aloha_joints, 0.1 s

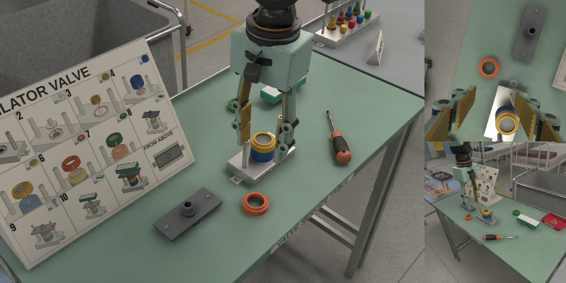R joints -34 48 80 0 52 -64, 790 506 139, 0 0 -100, 99 13 0, 74. Torso joints 157. Camera 379 1066 736, 53 -54 -66, -71 -70 0
[-0.589, 0.834, 1.392, -0.004, 0.912, -1.110, 0.42, 0.157]

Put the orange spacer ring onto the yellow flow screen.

[-0.625, 0.865, 1.411, -0.004, 0.862, -1.099, 0.42, 0.156]
